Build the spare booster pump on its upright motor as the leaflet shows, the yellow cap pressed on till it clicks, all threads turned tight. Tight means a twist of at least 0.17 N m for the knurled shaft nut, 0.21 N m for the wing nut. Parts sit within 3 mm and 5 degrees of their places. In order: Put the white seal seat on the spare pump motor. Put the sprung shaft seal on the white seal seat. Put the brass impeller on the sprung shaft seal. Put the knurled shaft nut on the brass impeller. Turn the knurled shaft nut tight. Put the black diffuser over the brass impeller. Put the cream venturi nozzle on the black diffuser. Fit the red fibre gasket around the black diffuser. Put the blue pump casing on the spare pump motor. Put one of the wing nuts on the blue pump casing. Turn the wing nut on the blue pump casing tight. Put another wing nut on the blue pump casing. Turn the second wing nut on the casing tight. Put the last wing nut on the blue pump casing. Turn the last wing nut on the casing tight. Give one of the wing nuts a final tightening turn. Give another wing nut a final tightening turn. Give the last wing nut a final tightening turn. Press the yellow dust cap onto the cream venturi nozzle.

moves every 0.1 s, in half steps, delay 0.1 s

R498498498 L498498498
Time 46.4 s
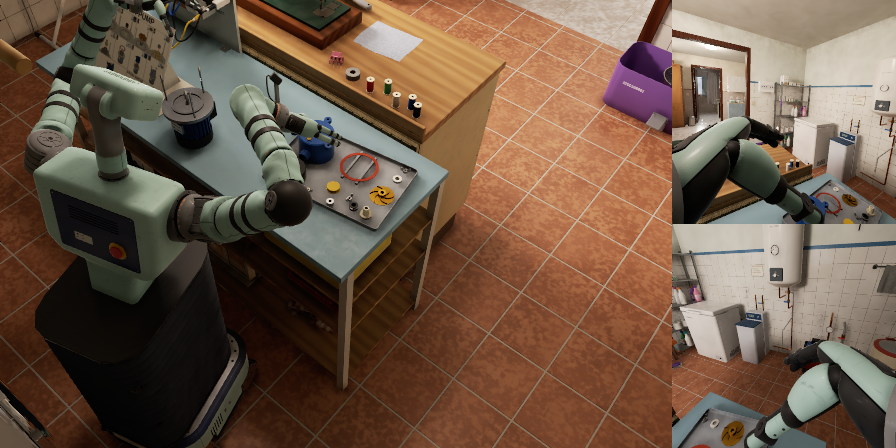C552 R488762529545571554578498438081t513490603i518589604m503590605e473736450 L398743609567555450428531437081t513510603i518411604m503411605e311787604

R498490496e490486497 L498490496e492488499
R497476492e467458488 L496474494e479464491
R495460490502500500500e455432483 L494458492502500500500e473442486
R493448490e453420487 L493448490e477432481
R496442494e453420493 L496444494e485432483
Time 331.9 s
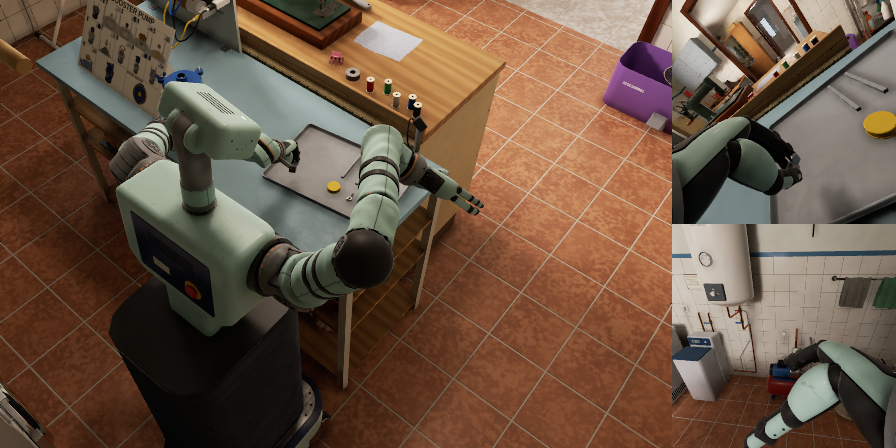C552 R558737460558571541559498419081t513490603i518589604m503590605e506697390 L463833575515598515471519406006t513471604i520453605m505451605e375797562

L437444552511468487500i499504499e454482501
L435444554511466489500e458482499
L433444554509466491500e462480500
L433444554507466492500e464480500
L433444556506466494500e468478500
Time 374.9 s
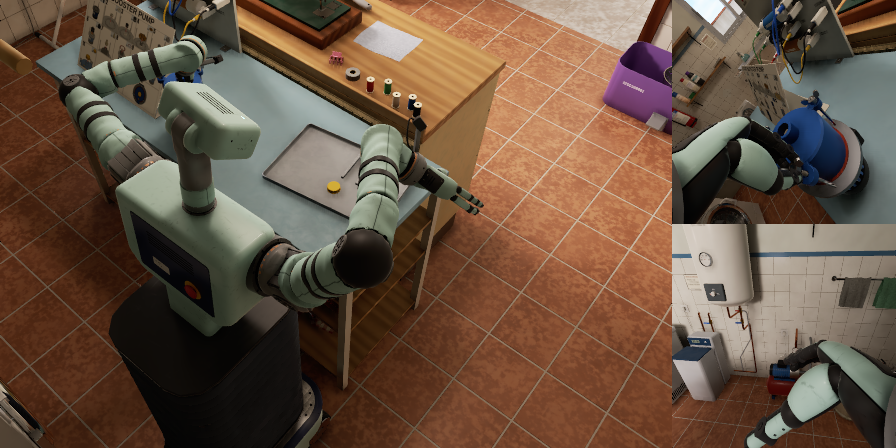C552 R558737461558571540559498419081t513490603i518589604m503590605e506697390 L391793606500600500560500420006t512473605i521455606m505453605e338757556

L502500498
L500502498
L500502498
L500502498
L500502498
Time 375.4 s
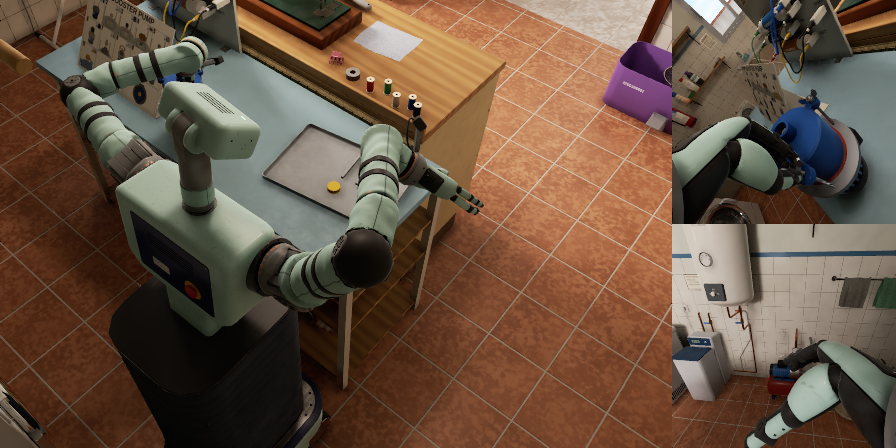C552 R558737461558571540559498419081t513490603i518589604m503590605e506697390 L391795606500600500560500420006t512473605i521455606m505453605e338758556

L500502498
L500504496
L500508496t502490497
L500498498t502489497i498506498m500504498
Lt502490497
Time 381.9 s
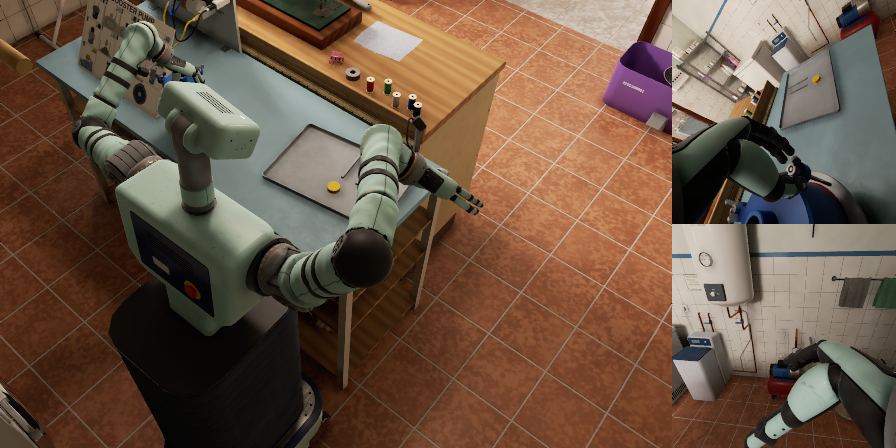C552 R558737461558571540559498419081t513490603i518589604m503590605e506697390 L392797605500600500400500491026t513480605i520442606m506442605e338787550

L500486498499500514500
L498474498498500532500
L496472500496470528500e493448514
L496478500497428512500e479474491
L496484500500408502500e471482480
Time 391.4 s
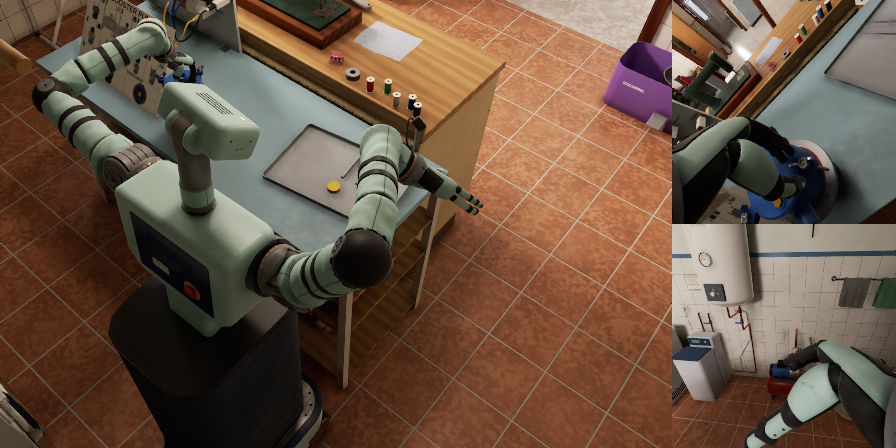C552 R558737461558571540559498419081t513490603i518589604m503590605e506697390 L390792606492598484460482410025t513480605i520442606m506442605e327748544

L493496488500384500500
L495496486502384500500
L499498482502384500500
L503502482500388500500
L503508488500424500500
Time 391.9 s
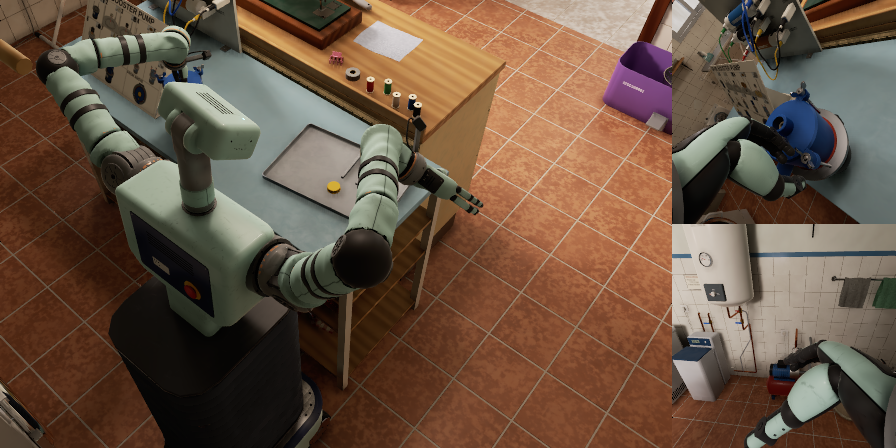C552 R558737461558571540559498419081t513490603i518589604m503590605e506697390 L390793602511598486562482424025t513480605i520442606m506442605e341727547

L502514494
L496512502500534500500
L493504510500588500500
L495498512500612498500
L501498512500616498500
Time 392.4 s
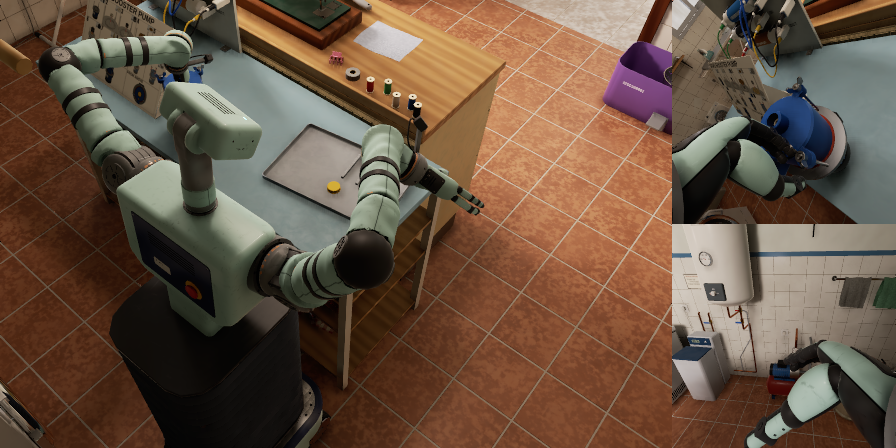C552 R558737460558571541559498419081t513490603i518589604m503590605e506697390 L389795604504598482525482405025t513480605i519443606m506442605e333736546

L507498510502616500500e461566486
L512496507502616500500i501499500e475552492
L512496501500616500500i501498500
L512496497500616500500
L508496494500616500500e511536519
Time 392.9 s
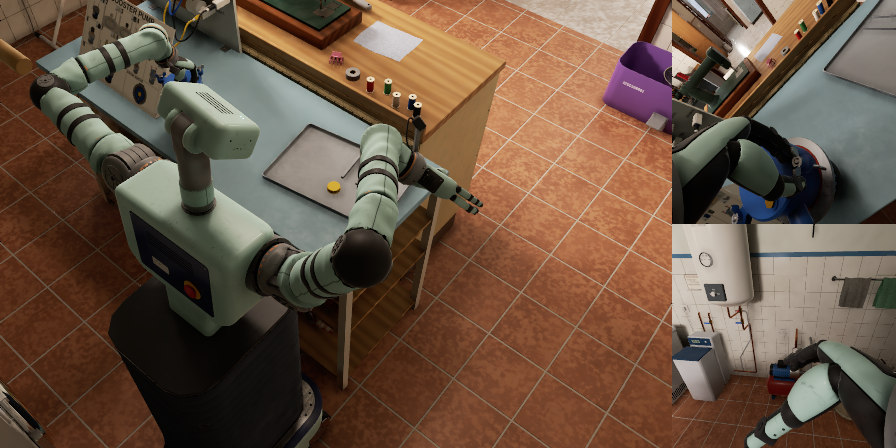C552 R558737461558571540559498419081t513490603i518589604m503590605e506697390 L391795606486598488426482435025t513480605i520442605m506442605e328750545

L503496492500616498500e522546531
L499496492500618498500e533544540
L497496492502612500500i501500499e541538540
L500488494502536500500i501501499
L502478498500440502500
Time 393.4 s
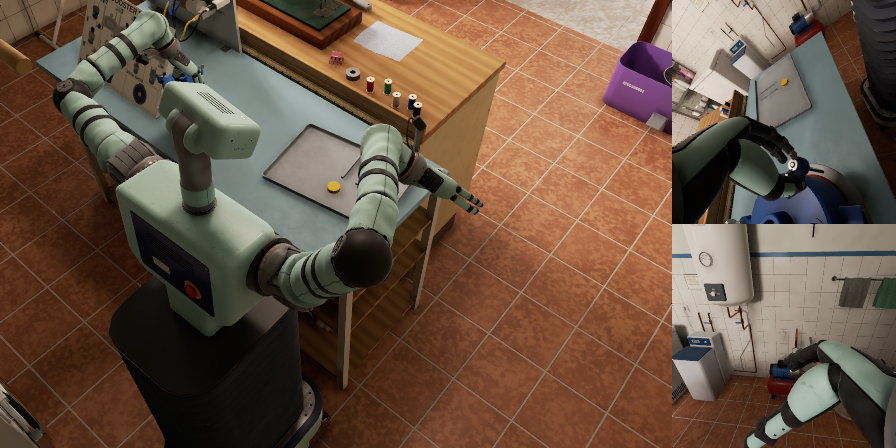C552 R558737461558571540559498419081t513490603i518589604m503590605e506697390 L391795606483599503402483514026t513480605i521441605m506442605e334758552

L498478498500394502500i500501500e468444464
L498482498500384500500e472452464
L498490500502384500500i499501501e480464471
L496494502502384500500e489474481
L494496500502384500500
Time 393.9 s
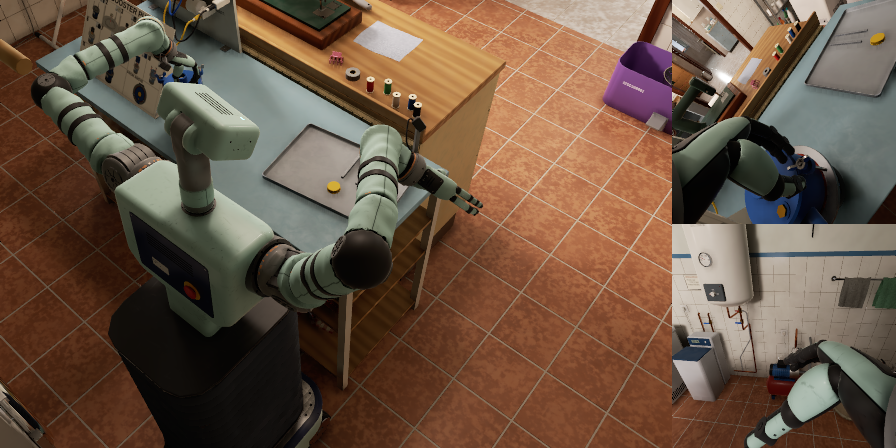C552 R558737460558571540559498419081t513490603i518589604m503590605e506697390 L390792606489598486441482421025t513480605i520442606m506442605e328747544

L492496495502384500500
L493494488502384500500
L495496484500384500500
L499498482500384500500
L503502482500386502500
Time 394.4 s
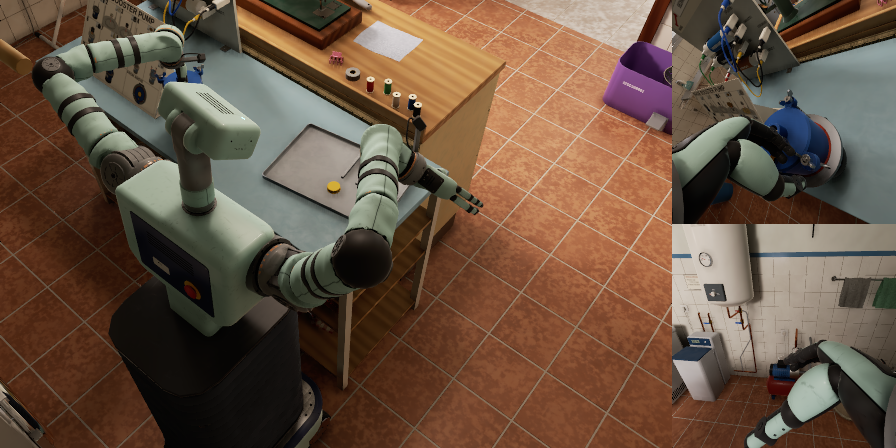C552 R558737460558571540559498419081t513490603i518589604m503590605e506697390 L389792603509598484545482412025t513480605i520442606m506442605e336733546

L503510486500424502500
L502516494
L496512502500534500500
L493502510500588500500
L495498512500612500500
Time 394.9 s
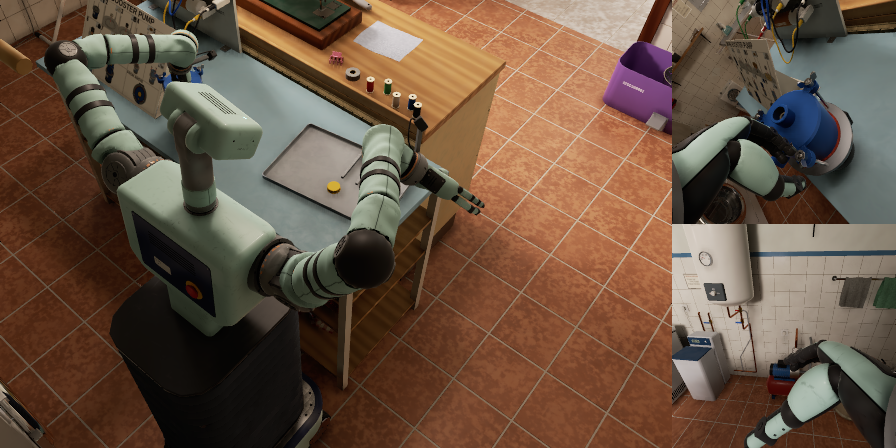C552 R558737460558571540559498419081t513490603i518589604m503590605e506697390 L390795603508598484546482413025t513480605i520443606m506442605e337732547

L501498512500616498500e445564479
L507498510500616498500i501498500e461554484
L510496507502616500500e475540490
L514496501502616500500e490526499
L512496497500616500500i501498500
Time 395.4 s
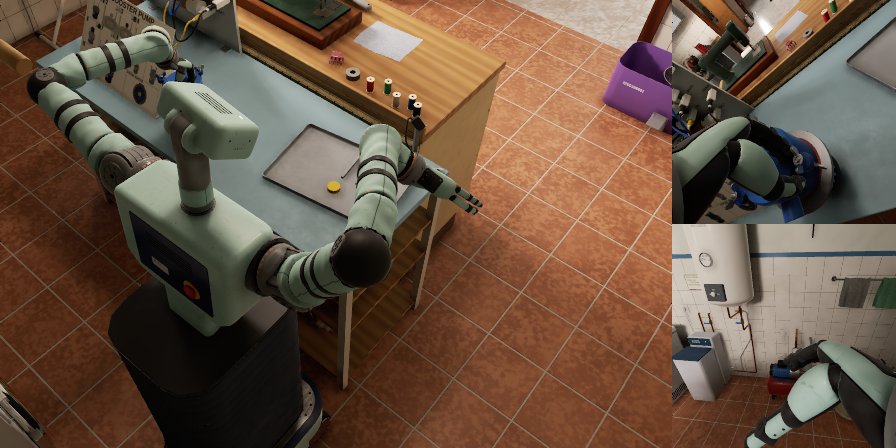C552 R558737461558571540559498419081t513490603i518589604m503590605e506697390 L390795606489598485442482420025t513480605i520443605m506442605e328744544

L508496496500604500500
L504496494502588498500
L499496492502580498500e513518519
L495496490500590500500e514568531
L495496490500604500500
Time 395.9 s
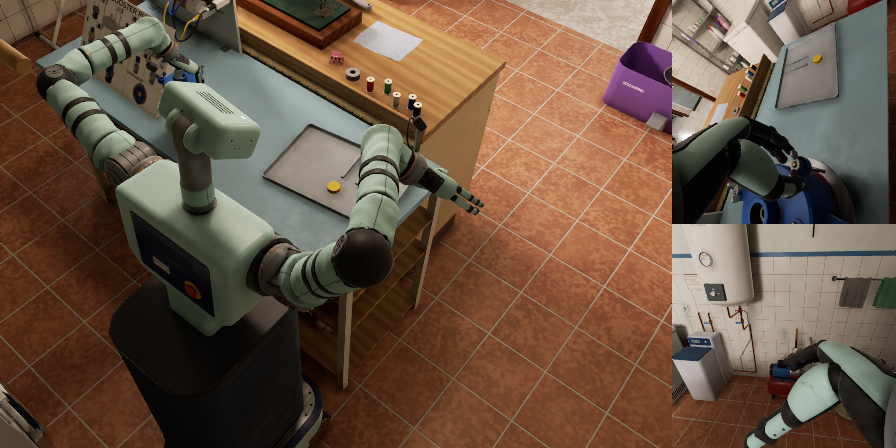C552 R558737461558571541559498419081t513490603i518589604m503590605e506697390 L391795606483599499402483496026t513480605i520440606m506442605e332749549

L500496494500576500500
L500498496500530502500i500502499
Li500503499
hold
L498496496i500503500
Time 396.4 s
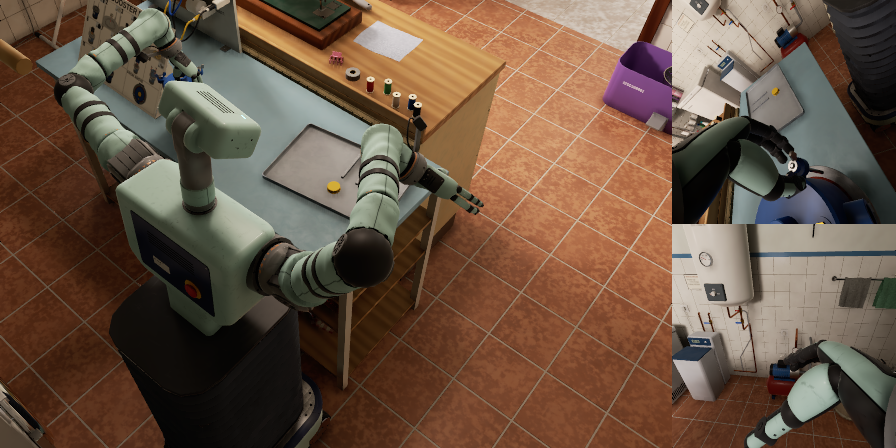C552 R558737460558571540559498419081t513490603i518589604m503590605e506697390 L391795605484599505406483529026t513480605i520440605m506442605e336756554

L498494498500488500500i500503500
L500486500500444500500i500504500
L500476500500402502500e469432460
L500478500500388500500e471446460
L502484500502386500500i500499500e476480469
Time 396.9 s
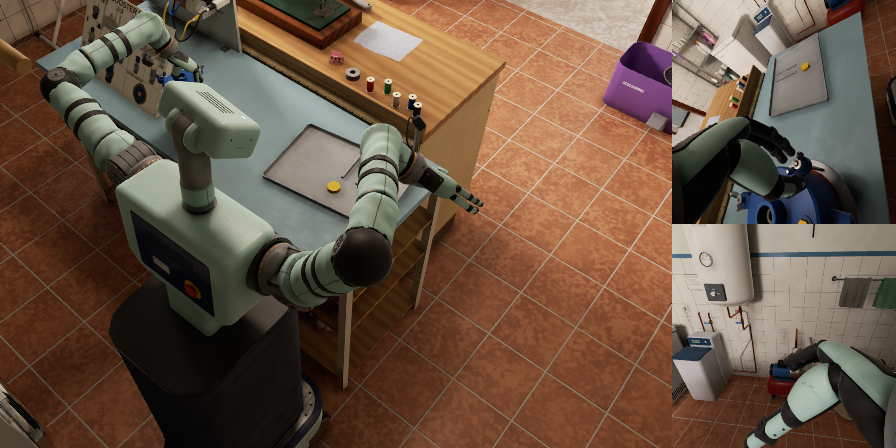C552 R558737461558571540559498419081t513490603i518589604m503590605e506697390 L390793606483598494407482469024t513480605i520444605m506442605e330746547

L498490500502384500500
L494496500502382500500i500498500
L492496499502384500500
L494494492502384500500
L495496488502384500500
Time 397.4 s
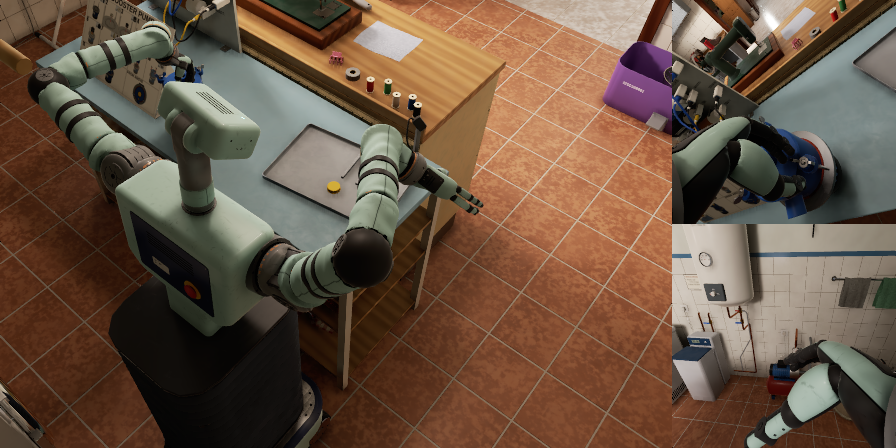C552 R558737461558571540559498419081t513490603i518589604m503590605e506697390 L389792605498598482487482402025t513480605i520442605m506442605e329741544

L497496484502384500500
L499498482500384502500
L503504482500394502500
L503512488500438502500
L500516496500492502500
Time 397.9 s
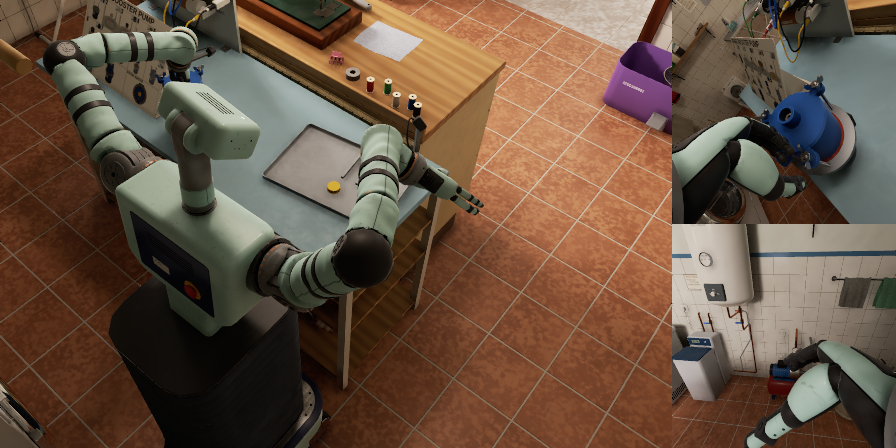C552 R558737461558571540559498419081t513490603i518589604m503590605e506697390 L390794602512598488571483432025t513480605i520442605m506442605e343726548

L494508504500552500500
L493500510500596498500
L495498512500614498500
L503498512500616500500
L509498509500616500500e471538486
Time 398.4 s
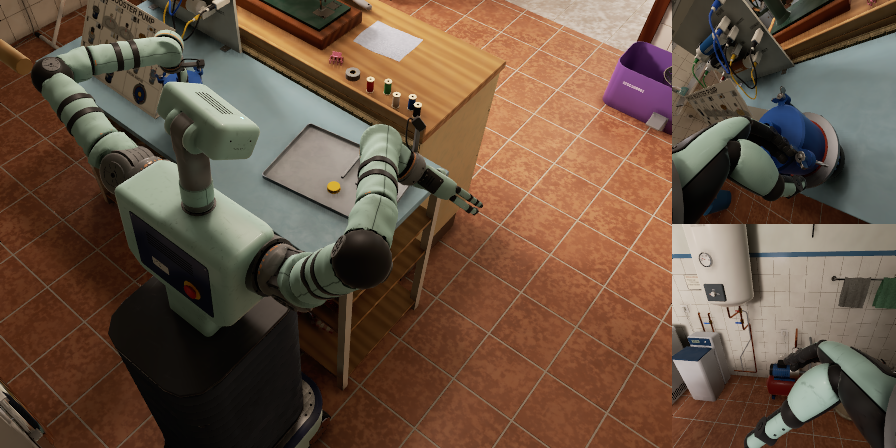C552 R557737460558571541559498419081t513490603i518589604m503590605e506697390 L389795605499598482498482402025t513480605i520443605m506442605e330739544

L512498505500616500500e484526493
L512496501502616500500e494518500
L512496495502616498500e511496509
L507498492500616500500i500498501e531458516
L501496490500608500500e557418518
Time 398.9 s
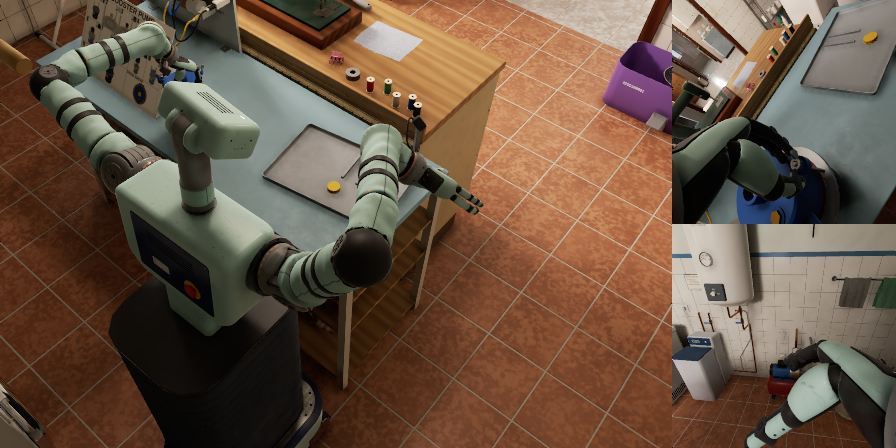C552 R558737461558571540559498419081t513490603i518589604m503590605e506697390 L391796606484598492411482459025t513480605i520441605m506442605e331739546

L498492494502582498500
L500494494502556498500i501501500e541464513
L499496492500544500500i501502500e519502515
L498498494500542500500e509522515
L494498494500540500500i500503499
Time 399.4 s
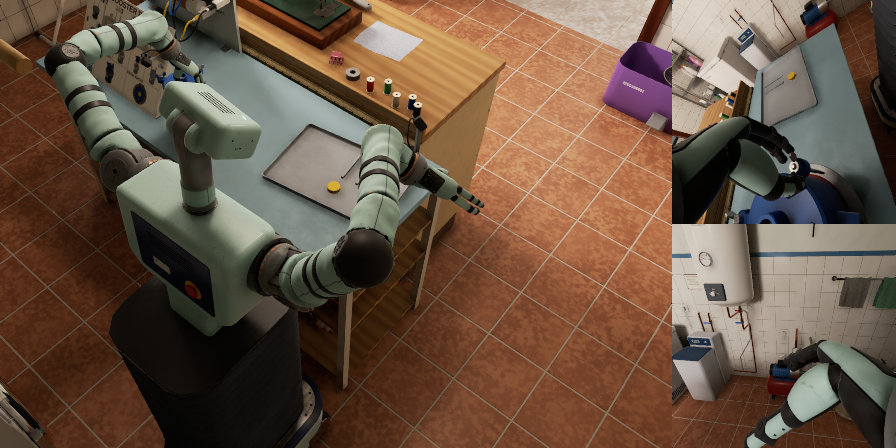C552 R558737460558571541559498419081t513490603i518589604m503590605e506697390 L391795605483599503403483515027t513480605i521439606m506442605e341731549

L496492496500510502500i500504499
L500482500500448502500i499505499
L500476502500400500500i499506499
L498480502500384498500i498507498
L496488502500382498500
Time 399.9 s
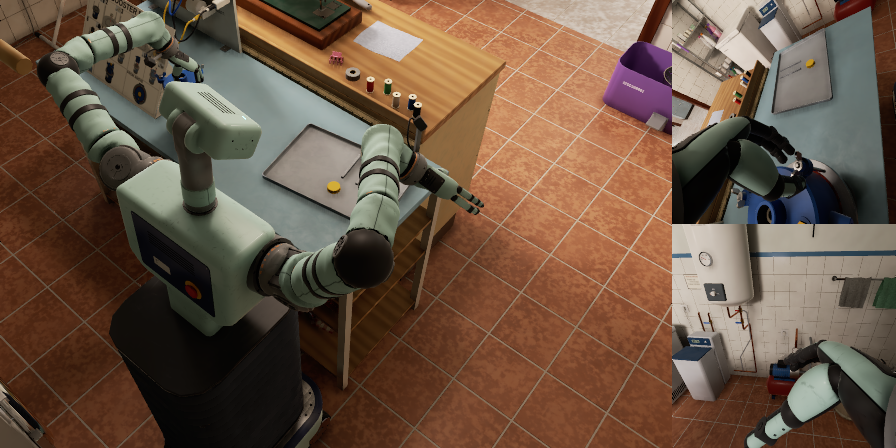C552 R558737460558571540559498419081t513490603i518589604m503590605e506697390 L391792606483598493409482463024t513480605i520444605m506442605e333736545

L496494500502384500500i500499500
L496496498502384500500
L496496496502382500500
L495496490502382500500
L495496486502384500500
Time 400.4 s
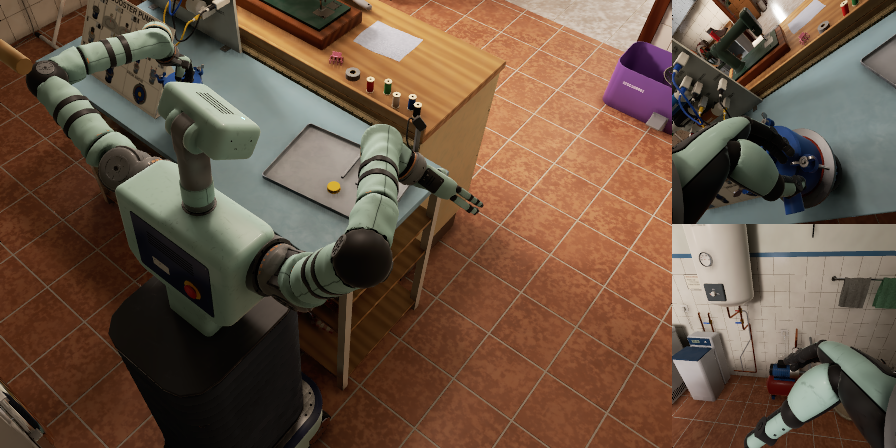C552 R558737461558571540559498419081t513490603i518589604m503590605e506697390 L389792605499598482494482402025t513480605i520443605m506442605e330737543

L497498484500384502500
L501502482500384502500
L503508484502406502500
L503514490502452502500
L500514498500510502500
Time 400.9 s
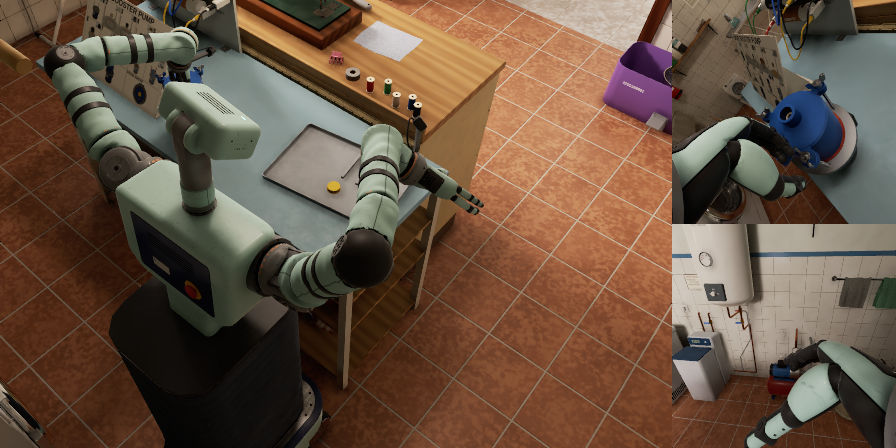C552 R558737461558571540559498419081t513490603i518589604m503590605e506697390 L390794602513598488571483432025t513480605i520443605m506442605e341731549

L494506506498568500500i500499501
L495500512498604500500
L501500512500614500500
L505500512500616498500i501498500
L508498507500618498500
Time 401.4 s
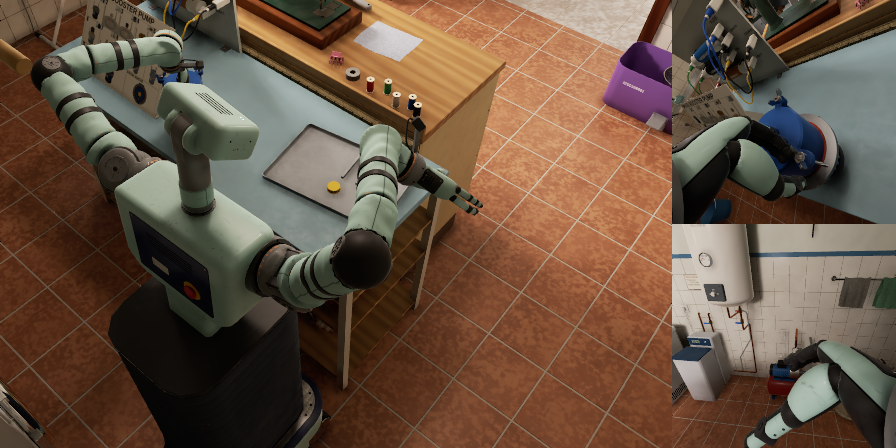C552 R558737460558571541559498419081t513490603i518589604m503590605e506697390 L389796605498598482491482402025t513480605i519443606m506442605e331737544

L512496503502618498500
L512496499502616500500i501498500
L508496496502616500500i501498500
L505494492500618500500
L503494492500604498500
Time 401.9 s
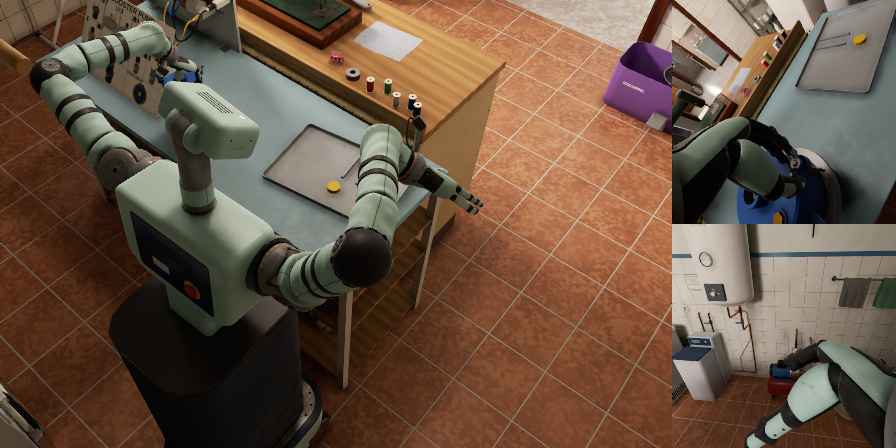C552 R558737461558571540559498419081t513490603i518589604m503590605e506697390 L391796606483598494408482465026t513480605i520441605m506442605e333736546

L501496492500574498500
L499496492500552500500i500501500
L496496494500546500500i500502500
L496496494502544500500i500503500
L496494494i500505500e503512508
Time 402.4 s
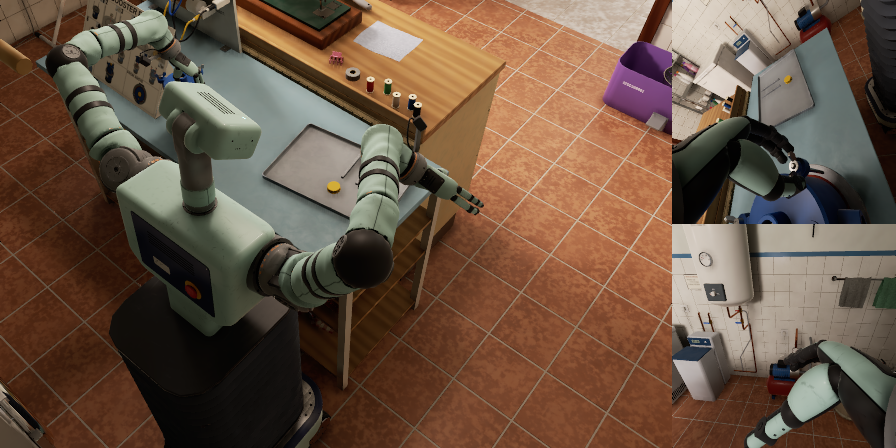C552 R558737460558571540559498419081t513490603i518589604m503590605e506697390 L391796605483599504403483520027t513480605i521439606m506442605e341732550

L498484500500462502500i500505499
L500478502498408502500
L498480502500386500500i498507499
L496486502502382498500i498505499
L498492502502384498500i499500500
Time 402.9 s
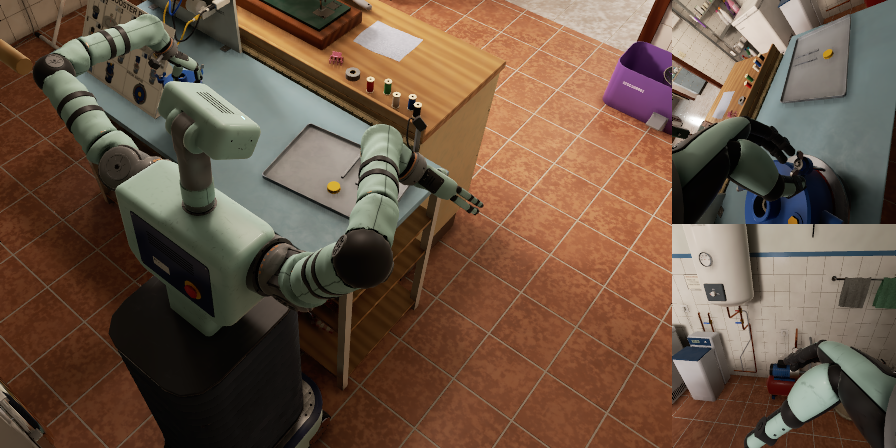C552 R558737460558571540559498419081t513490603i518589604m503590605e506697390 L390792606484598490417481448024t513480605i520444605m506442605e331736544

L496494500502384500500i500498500e483518491
L496494496502382500500
L496496492502382500500
L493496486502384500500
L497496482502384500500
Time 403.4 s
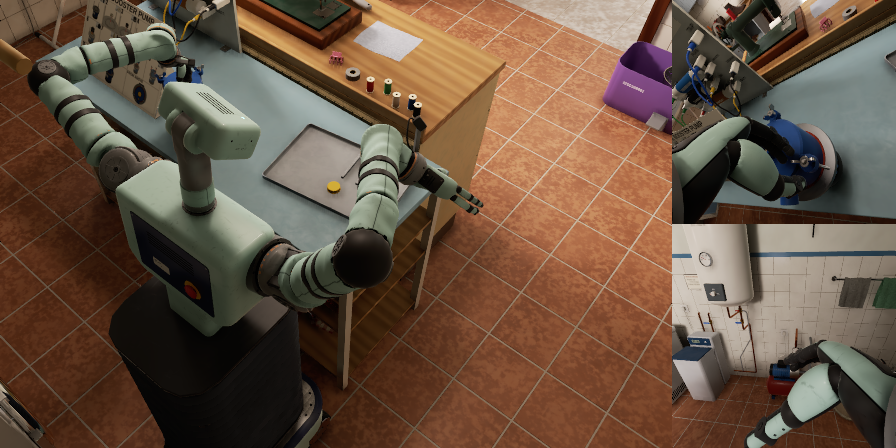C552 R558737461558571540559498419081t513490603i518589604m503590605e506697390 L389792605502598482511482402025t513480605i520442605m506442605e331736544

L501500482500384502500
L505506484500398502500
L503512490502442502500
L500518496500496502500
L496510504500552500500
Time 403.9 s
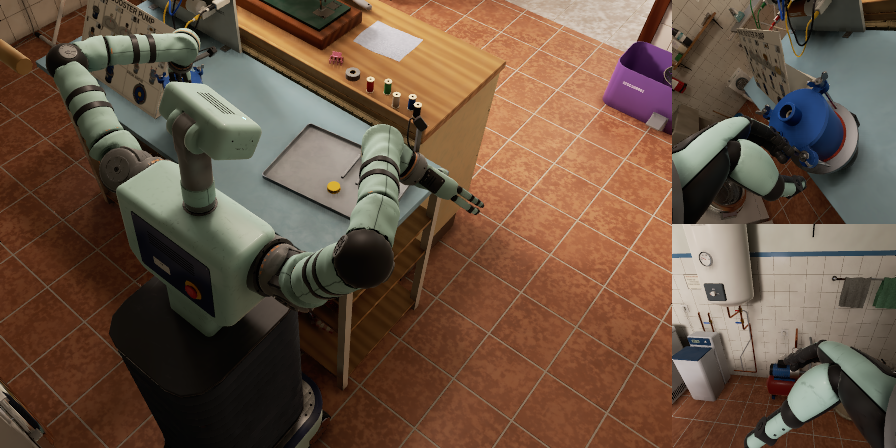C552 R559737461558571540559498419081t513490603i518589604m503590605e506697390 L390795602512598488569483430025t513480605i520443605m506442605e341730549

L495502510500592500500
L497498512500606500500i501499501
L503498512500608500500i501498501
L509498509500608500500
L510496505500608500500
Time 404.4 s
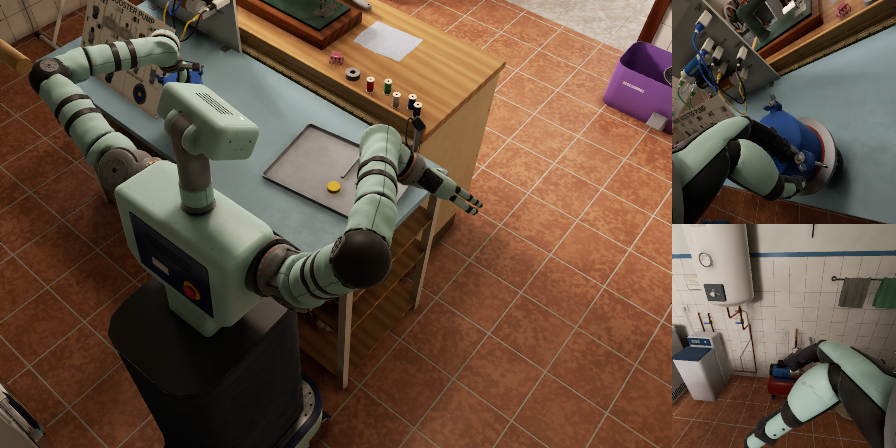C552 R558737460558571541559498419081t513490603i518589604m503590605e506697390 L389796605496598482481482403025t513480605i520443606m506442605e330738543

L510496501500608500500
L510496497502594498500i501498500
L506494498502554498500
L502494496
hold
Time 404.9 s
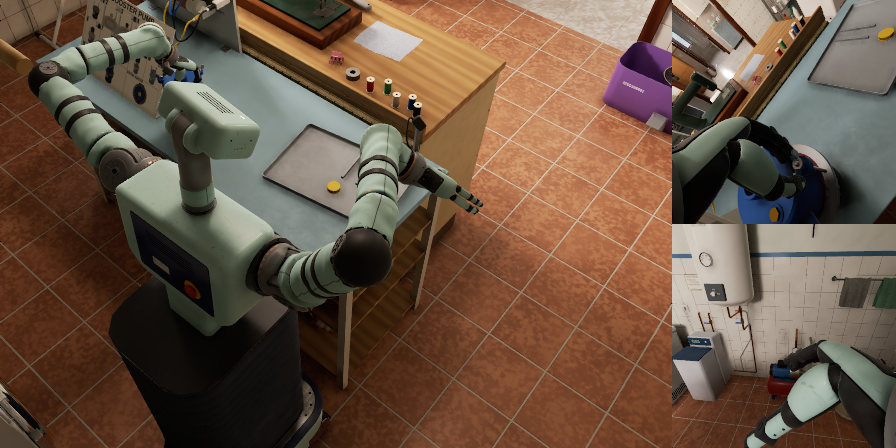C552 R558737461558571540559498419081t513490603i518589604m503590605e506697390 L391796606487599489427483434026t513480605i520441606m506442605e330739543

hold
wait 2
Li500502500
Li500502499
Le496512502
Li500502499e492528504
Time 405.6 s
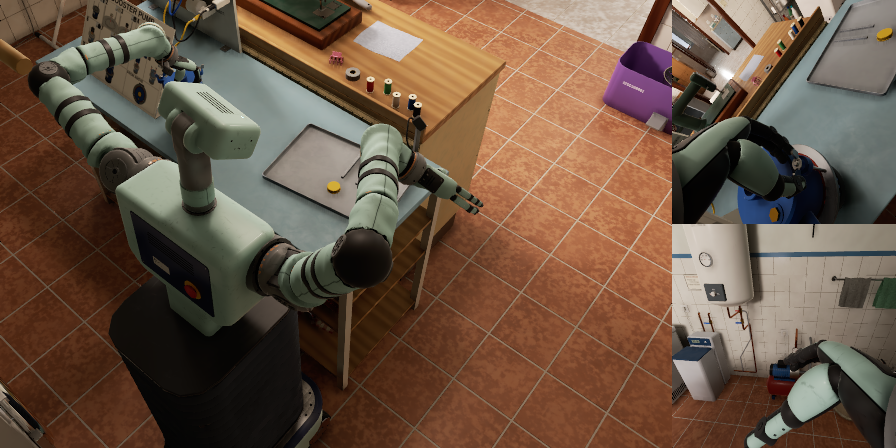C552 R558737461558571540559498419081t513490603i518589604m503590605e506697390 L391796606487598489427483434026t513480605i520441605m506442605e329740544

L500496496e492532504
Le492538504
Li500503500e494544506
hold
hold
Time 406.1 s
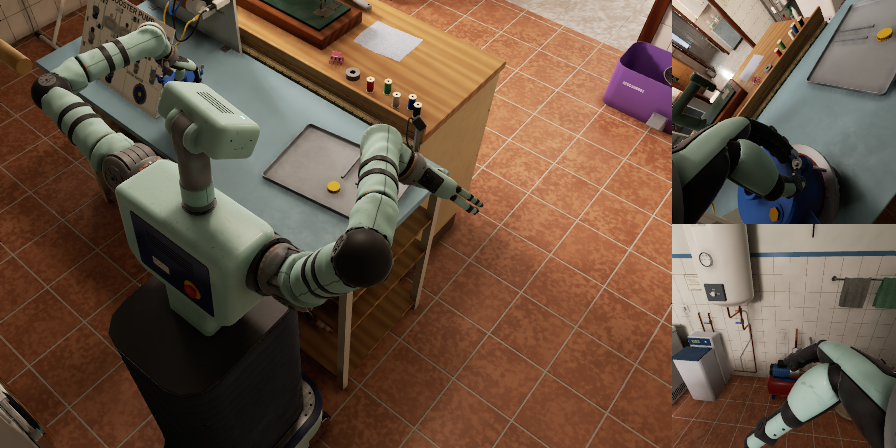C552 R558737461558571540559498419081t513490603i518589604m503590605e506697390 L391796606487599489427483434025t513480605i520441605m506442605e327749545

hold
L500480494500498500500t500498500i500502500m500501500
L500464494500494500500t500499500i500503500
L502470496502482500500
L502486496502472500500i500501500
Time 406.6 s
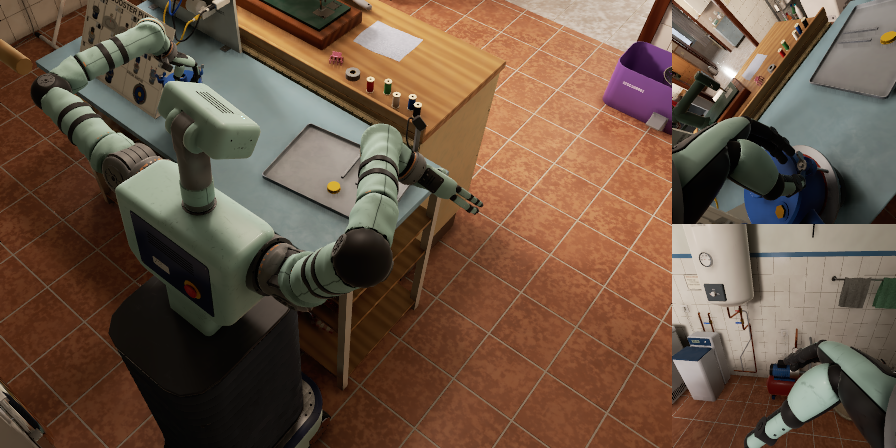C552 R558737461558571540559498419081t513490603i518589604m503590605e506697390 L391791606488599488432483429023t513479605i520444605m506443605e327748544

L502492498502468498500
L500494498502466498500i500499500
L500494498502466500500
L500494496502466500500
L500494496502466500500
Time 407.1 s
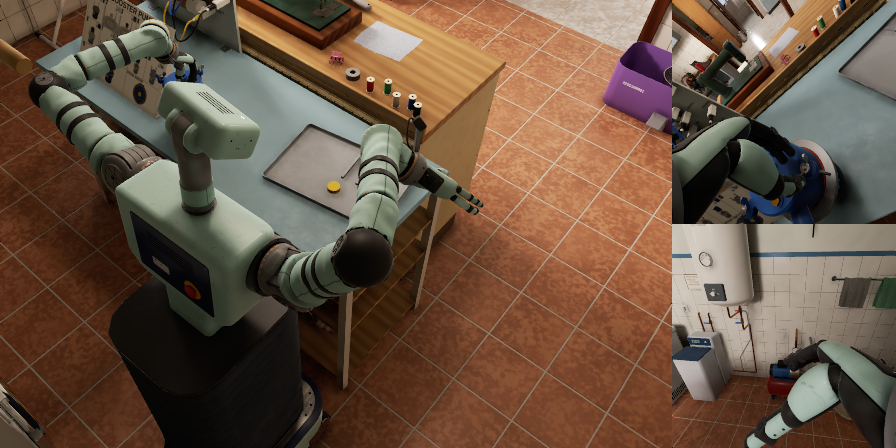C552 R558737461558571540559498419081t513490603i518589604m503590605e506697390 L391791606493599486458485411023t513479605i520443605m506443605e327746543

L500494496502466500500
L502494496502466500500
L502494496502466500500
L502494498504468500500
L500494498504470500500
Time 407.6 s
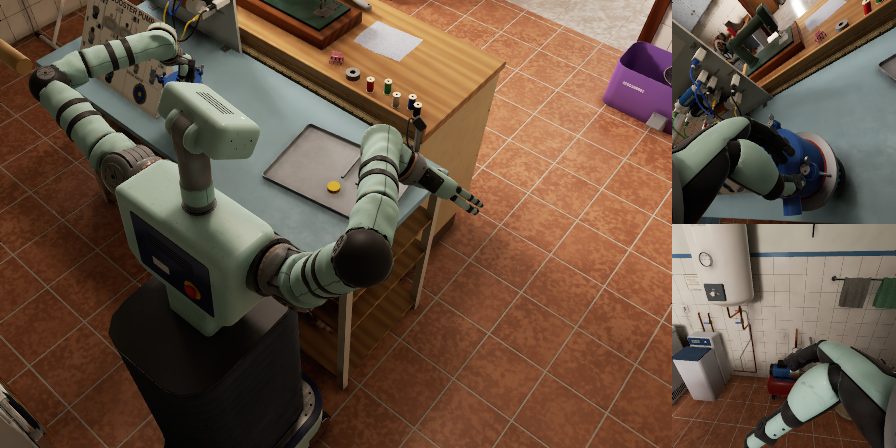C552 R558737461558571540559498419081t513490603i518589604m503590605e506697390 L392790606498599487489487401023t513479605i520443605m506443605e329741544

L500496496502476500500
L500498496500482500500
hold
L500498498500498500500
hold
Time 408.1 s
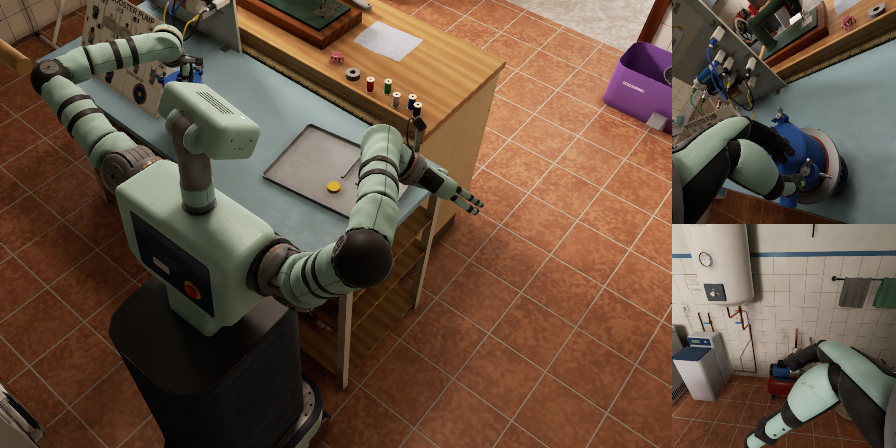C552 R558737461558571540559498419081t513490603i518589604m503590605e506697390 L392790606500599488503488401023t513479605i520443605m506443605e331738545

hold
L500512496
L498528498
L498530498
L500526498t500497500i500503500m500503500
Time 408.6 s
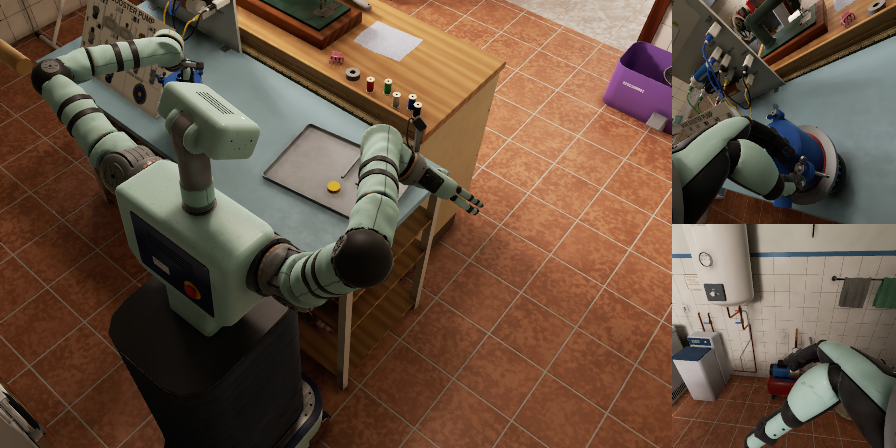C552 R558737461558571540559498419081t513490603i518589604m503590605e506697390 L392795606500599488503488401023t513479605i520443605m506443605e332738545

L500514498t500494500i500505500m500505500
Li500505500m500505500
L500498496t500495500i500505500m500505500
Lt500495500i500506500m500505500
Lt500495500i500506500m500505500
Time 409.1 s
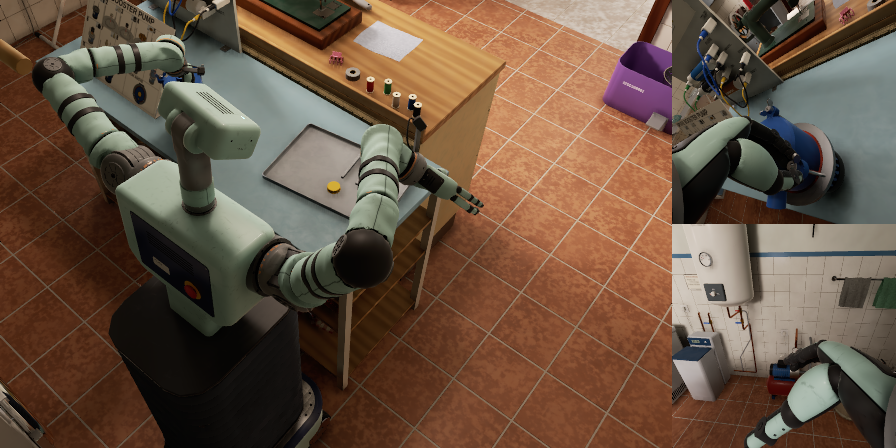C552 R558737460558571540559498419081t513490603i518589604m503590605e506697390 L392798606500599488503488401010t513472605i520450606m506450605e332737545

Lt500499500i500503500m500501500
Lt501491497i499504498m499504498
Lt502483493i498507496m499507496
Lt503477490i497510495m499510495
L498496498500504500500t503479491
L498496498500522500500t503486495i498508497m500506497
L500498498500540500500t503485494i499508497m500508496
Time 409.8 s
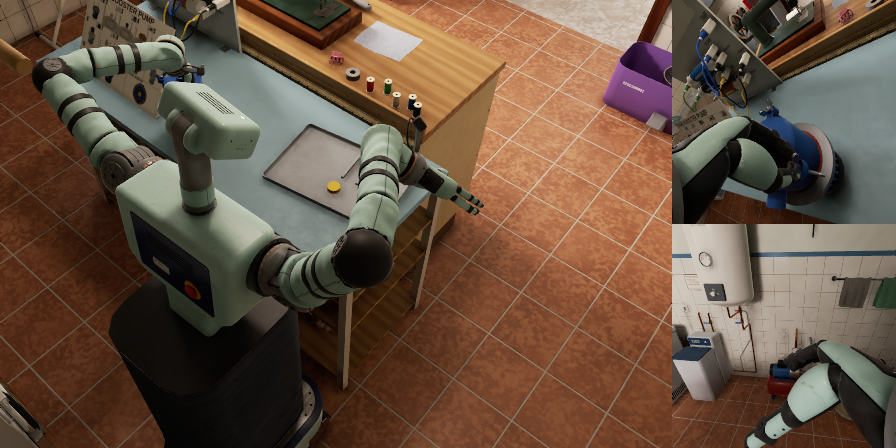C552 R558737460558571541559498419081t513490603i518589604m503590605e506697390 L392798606499599487499487401005t512469604i520452605m505451605e331739545

L500498500502530500500t502484494i499509497
Lt501482493m499508496
Lt501480491i498510496m499508496
Lt500480491
L500498498498506500500
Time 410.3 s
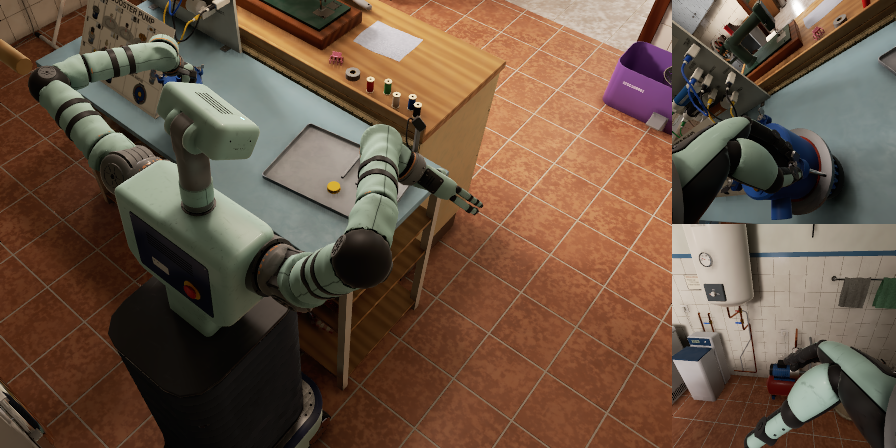C552 R558737460558571541559498419081t513490603i518589604m503590605e506697390 L391798606497599489482488402005t514470604i520452605m505453605e329742544

L500498498498532500500
L500498498500558498500
L500498498500570498500
L502498500500572500500e496520500
L502498500500572500500
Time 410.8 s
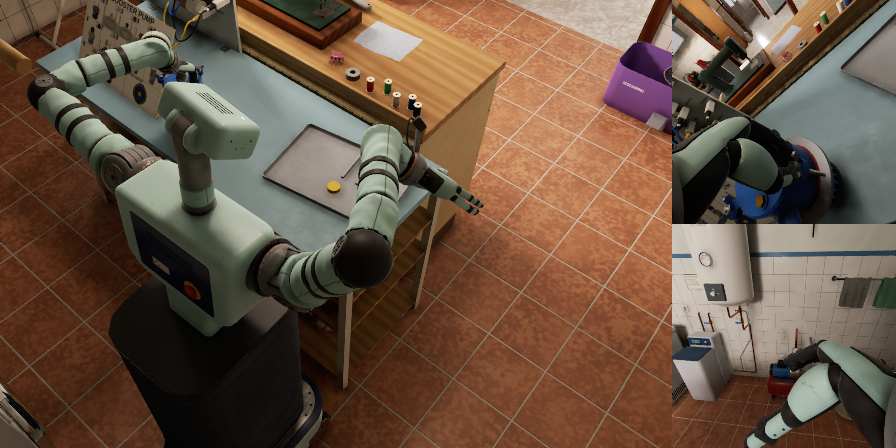C552 R558737460558571541559498419081t513490603i518589604m503590605e506697390 L391798606493599490442487419004t514469604i520451605m505453605e326749543

L502498498500570500500
L502498498500550500500t500483493i497512495
L502500498500528498500t502486494i497511496m500507496
hold
L500500498500504500500
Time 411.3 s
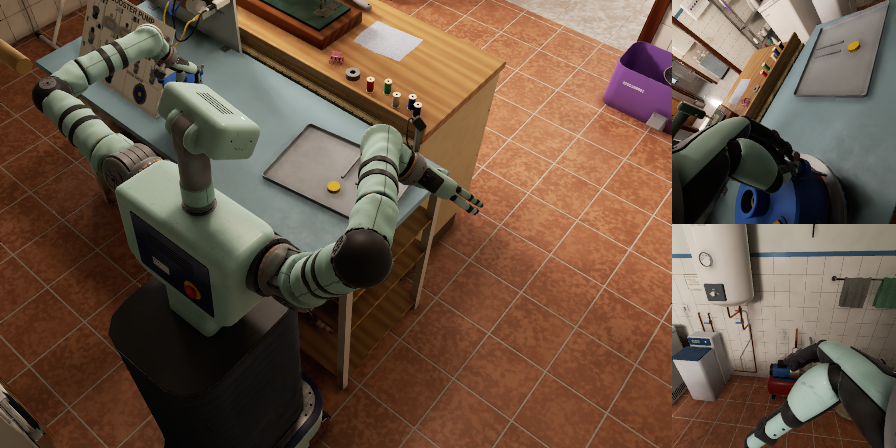C552 R558737461558571541559498419081t513490603i518589604m503590605e506697390 L392797606489599494412488454000t514465602i519451605m505455604e327751545

hold
hold
L502502498500530500500
L502502498500562500500
L502502498500572500500t499485493m500505497
